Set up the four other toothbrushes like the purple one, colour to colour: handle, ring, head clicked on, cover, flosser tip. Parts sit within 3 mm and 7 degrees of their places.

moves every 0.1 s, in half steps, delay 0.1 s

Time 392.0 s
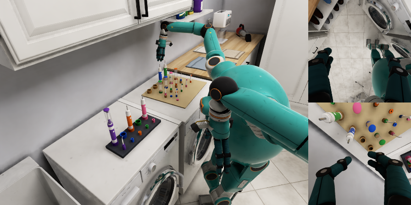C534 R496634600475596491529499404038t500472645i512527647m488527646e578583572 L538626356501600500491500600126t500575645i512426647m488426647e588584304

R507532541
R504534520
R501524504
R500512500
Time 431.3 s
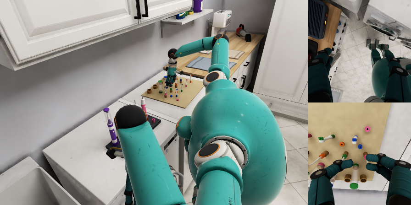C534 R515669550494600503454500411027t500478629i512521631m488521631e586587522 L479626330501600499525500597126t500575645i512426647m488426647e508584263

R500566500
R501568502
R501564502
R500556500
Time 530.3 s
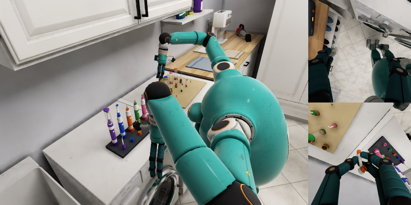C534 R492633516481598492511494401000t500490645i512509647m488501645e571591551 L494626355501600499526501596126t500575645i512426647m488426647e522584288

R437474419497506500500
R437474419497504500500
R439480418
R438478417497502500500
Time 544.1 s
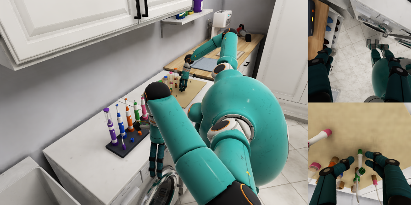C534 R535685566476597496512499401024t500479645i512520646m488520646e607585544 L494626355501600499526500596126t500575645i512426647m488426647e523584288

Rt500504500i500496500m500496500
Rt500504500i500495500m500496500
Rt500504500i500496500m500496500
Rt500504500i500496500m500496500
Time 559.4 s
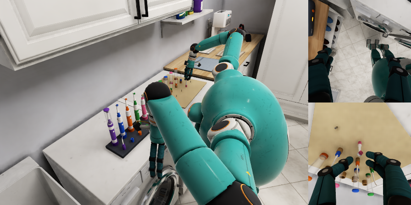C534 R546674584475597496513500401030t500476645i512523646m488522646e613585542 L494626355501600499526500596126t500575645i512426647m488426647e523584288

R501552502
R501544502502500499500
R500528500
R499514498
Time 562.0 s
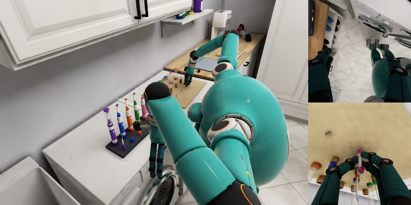C534 R546685584476597497513500401000t500491645i512511647m488502644e609587544 L494626355501600499526500596126t500575645i512426647m488426647e523584288

R498488501
R498482501
R500480500i500487495m500497499
R500484500
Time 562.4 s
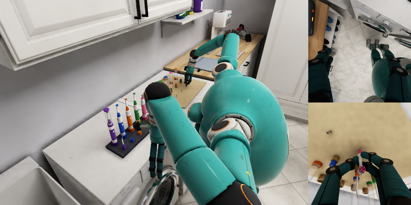C534 R546683584476597497513500401000t500492644i512511647m488501643e610587544 L494626355501600499526500596126t500575645i512426647m488426647e523584288

R498490501
R498494501
R500494500
hold
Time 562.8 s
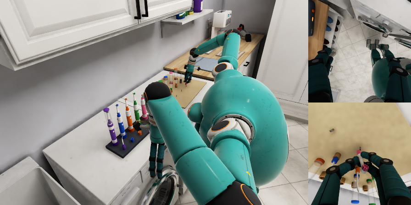C534 R546680584476597497513500401000t500492644i512510647m488501643e611586543 L494626355501600499526500596126t500575645i512426647m488426647e523584288

hold
R500500500
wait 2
R497488497t500508497i500486494
R494472492
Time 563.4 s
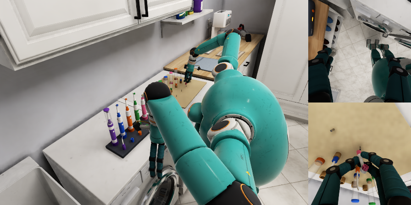C534 R546679584476597497513500401000t500492644i512510647m488501643e611586542 L494626355501600499526500596126t500575645i512426647m488426647e523584288

R483454475e518496491
R467442460
R452436444497502500500
R445442432
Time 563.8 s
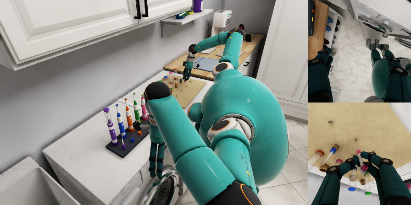C534 R542670579476597498513501401000t500492645i512510647m488501643e614584541 L494626355500600499526501596126t500575645i512426647m488426647e523584288

R439446428497502500500
R438450427496504498500
R437454422496506498500e476510515
R437456422496506498500
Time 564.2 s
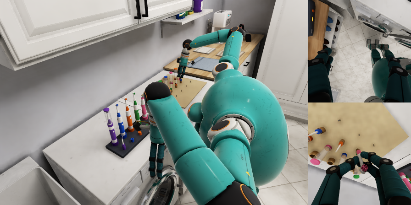C534 R528656561477597497510499400000t500492645i512510647m488501643e611584542 L494626355501600499526501596126t500575645i512426647m488426647e522584288

R436456424493506498500
R437456422492508496500
R436458421492510496500
R436458421492512496500
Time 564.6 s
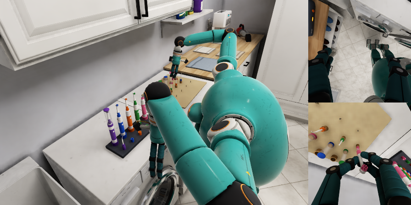C534 R514646544479598495504495400000t500492645i512510647m488501643e600586547 L494626355501600499526501596126t500575645i512426647m488426647e523584288

R437458422491514495500
R438458424489516493500
R436458424489516493500e404512511
R436458424491514495500e403504501
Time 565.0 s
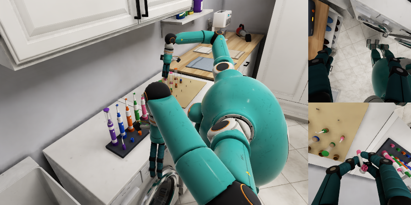C534 R502638529482598492494490401000t500492645i512510647m488501643e586589550 L494626355501600499526501596126t500575645i512426647m488426647e523584289

R434460422492510496500e403500494
R434470422493508498500e401500485
R433472420e403498478
R435476419497502500500e404494470
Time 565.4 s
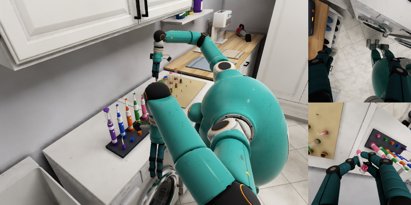C534 R488629512485598488485486402000t500492645i512510647m488501643e564590549 L494626355501600499526501596126t500575645i512426647m488426647e522584288

R435488419
R437494422i500485493
R450510438
R462522456
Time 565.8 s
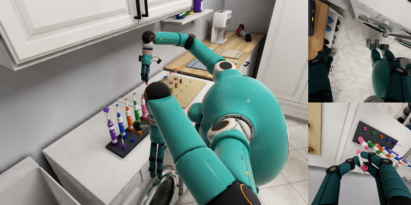C534 R473626494485598487484485402000t500492645i512510647m488501643e543589542 L494626355501600499526501596126t500575645i512426647m488426647e523584288

R477532475
R491536489
R497526497
R500514500
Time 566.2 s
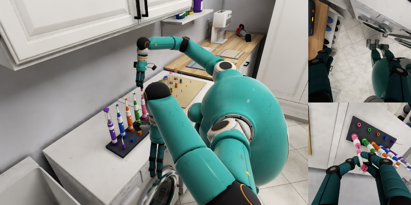C534 R468633487485598487484485403000t500492645i512510647m488501643e536592539 L494626355501600499526501596126t500575645i512426647m488426647e523584289

R500506500
R500504500
hold
R500502500
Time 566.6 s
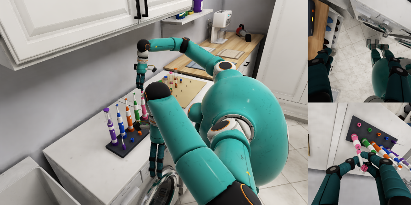C534 R468634487484598487484485403000t500492645i512510647m488501643e537593539 L494626355501600499526500596126t500575645i512426647m488426647e523584288

hold
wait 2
R500504497503500500500
R501510494506502501500
R501514494506502501500
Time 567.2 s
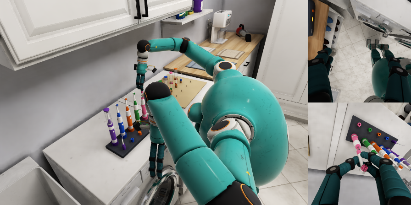C534 R468635487484598489483486402000t500492645i512510647m488501643e536593539 L494626355501600499526500596126t500575645i512426647m488426647e523584288

R499514496
R499514498501500502500
R500514500
R500514500
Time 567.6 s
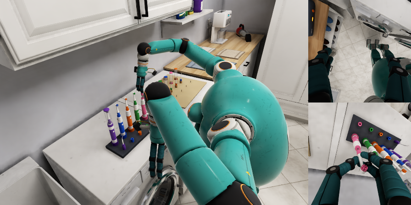C534 R468638486483598491483488402000t500492645i512510647m488501643e536594539 L494626355501600499526500596126t500575645i512426647m488426647e523584288

R500512500
R500510500
hold
hold
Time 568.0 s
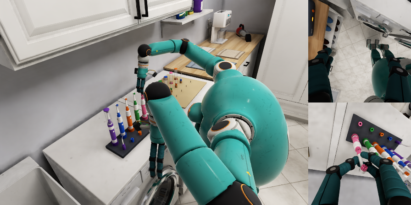C534 R468640486483598491483488402000t500492645i512510647m488501643e536594539 L494626355501600499526500596126t500575645i512426647m488426647e523584288

hold
R500508500
R500514500
R500518500
